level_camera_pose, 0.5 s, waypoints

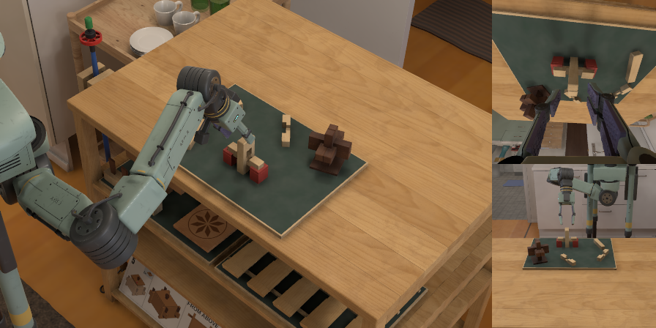R -1 1235 1363, 32 86 39, -79 2 62, 46. Base. Camera 1380, 1 70 71, 100 -1 0
R500809591532586539421502562046 B500500500

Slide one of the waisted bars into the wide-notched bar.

R506807600505596529401502511112 B499501500
